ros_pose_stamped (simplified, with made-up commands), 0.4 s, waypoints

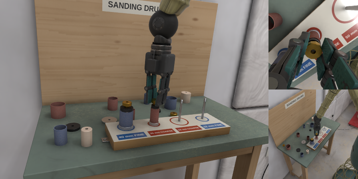R 591 -236 983, 0 1 -100, -99 -15 0, 25. Camera 198 245 1180, 69 -67 -27, -68 -73 5
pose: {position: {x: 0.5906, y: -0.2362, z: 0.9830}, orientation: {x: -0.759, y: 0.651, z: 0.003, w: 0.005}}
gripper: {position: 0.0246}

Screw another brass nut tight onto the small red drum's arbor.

pose: {position: {x: 0.5913, y: -0.2364, z: 0.9840}, orientation: {x: -0.409, y: 0.912, z: 0.003, w: 0.001}}
gripper: {position: 0.0158}
